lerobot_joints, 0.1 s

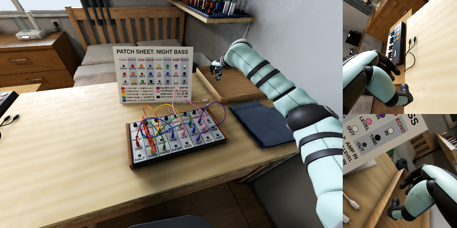R joints 72 54 -37 72 73 -79 38, 708 -319 977, 13 -15 -98, 98 15 11, 13, tips 14 22 91, 14 57 91, 5 37 62. L joints 133 109 -126 110 -141 90 -138, 455 532 1008, -12 12 -98, -71 -70 0, 12, tips 14 -22 91, 14 -57 91, 5 -37 62. Torso joints 200. Base. Head -9 37. Camera 173 -12 1319, 66 -12 -74, -15 -99 3
{"right_j1.pos": 71.6, "right_j2.pos": 54.2, "right_j3.pos": -36.6, "right_j4.pos": 71.6, "right_j5.pos": 73.3, "right_j6.pos": -79.1, "right_j7.pos": 37.6, "right_grip.pos": 16, "right_thumb_x.pos": 14.3, "right_thumb_y.pos": 21.7, "right_thumb_z.pos": 90.7, "right_index_x.pos": 14.2, "right_index_y.pos": 57.3, "right_index_z.pos": 91.3, "right_middle_x.pos": 5.2, "right_middle_y.pos": 36.8, "right_middle_z.pos": 62.2, "left_j1.pos": 133.0, "left_j2.pos": 109.4, "left_j3.pos": -125.7, "left_j4.pos": 109.9, "left_j5.pos": -141.2, "left_j6.pos": 90.5, "left_j7.pos": -138.0, "left_grip.pos": 15, "left_thumb_x.pos": 14.3, "left_thumb_y.pos": -21.8, "left_thumb_z.pos": 90.7, "left_index_x.pos": 14.3, "left_index_y.pos": -56.7, "left_index_z.pos": 91.2, "left_middle_x.pos": 5.3, "left_middle_y.pos": -36.9, "left_middle_z.pos": 62.4, "t1.pos": 199.5, "forward.pos": 0.0, "left.pos": 0.0, "turn_left.pos": 0.0, "pan.pos": -8.5, "tilt.pos": 37.2}

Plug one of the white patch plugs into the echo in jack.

{"right_j1.pos": 71.8, "right_j2.pos": 48.5, "right_j3.pos": -41.5, "right_j4.pos": 64.3, "right_j5.pos": 65.1, "right_j6.pos": -77.0, "right_j7.pos": 34.7, "right_grip.pos": 16, "right_thumb_x.pos": 13.9, "right_thumb_y.pos": 21.5, "right_thumb_z.pos": 90.0, "right_index_x.pos": 13.9, "right_index_y.pos": 57.1, "right_index_z.pos": 91.2, "right_middle_x.pos": 5.2, "right_middle_y.pos": 36.9, "right_middle_z.pos": 62.4, "left_j1.pos": 133.0, "left_j2.pos": 109.5, "left_j3.pos": -125.7, "left_j4.pos": 110.0, "left_j5.pos": -141.2, "left_j6.pos": 90.5, "left_j7.pos": -138.1, "left_grip.pos": 15, "left_thumb_x.pos": 14.5, "left_thumb_y.pos": -21.5, "left_thumb_z.pos": 90.1, "left_index_x.pos": 14.2, "left_index_y.pos": -56.5, "left_index_z.pos": 91.2, "left_middle_x.pos": 5.5, "left_middle_y.pos": -37.0, "left_middle_z.pos": 63.2, "t1.pos": 199.5, "forward.pos": 0.0, "left.pos": 0.0, "turn_left.pos": 0.0, "pan.pos": -8.4, "tilt.pos": 37.2}
